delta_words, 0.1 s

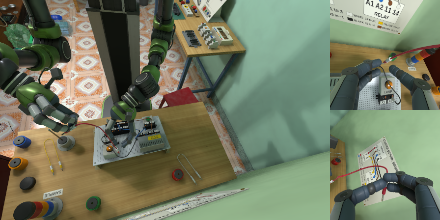R -169 360 150, 82 15 -56, -12 -90 -42, 0, tips 0 -6 129, 12 5 129, -12 10 131. L -92 568 184, -8 61 -79, -96 -26 -10, 15, tips 0 17 145, 12 -15 146, -12 -16 147. Base. Camera 801, 12 86 51, 99 -13 0

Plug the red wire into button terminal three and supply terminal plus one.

R right 0t500502499i500500500m500497498 L left 3 down 1 near 13 tipaway 0 open 1t500500500i500500500m500500499 B500500500
